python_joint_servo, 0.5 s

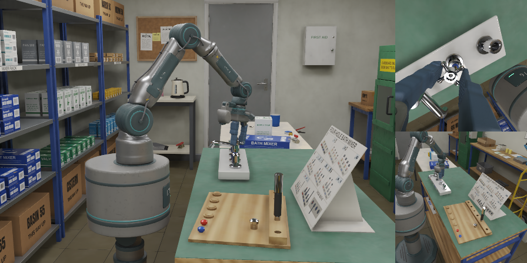R joints -34 30 105 -2 55 -99, 443 270 135, -12 -12 -99, -70 -70 17, 39. Torso joints 175. Base. Camera 395 -1672 528, -6 98 -17, 100 6 0
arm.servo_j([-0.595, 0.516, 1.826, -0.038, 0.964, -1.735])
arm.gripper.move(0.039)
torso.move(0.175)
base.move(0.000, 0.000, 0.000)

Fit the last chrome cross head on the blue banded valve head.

arm.servo_j([-0.591, 0.535, 1.882, -0.041, 0.890, -1.735])
arm.gripper.move(0.029)
base.move(0.000, 0.000, -0.001)
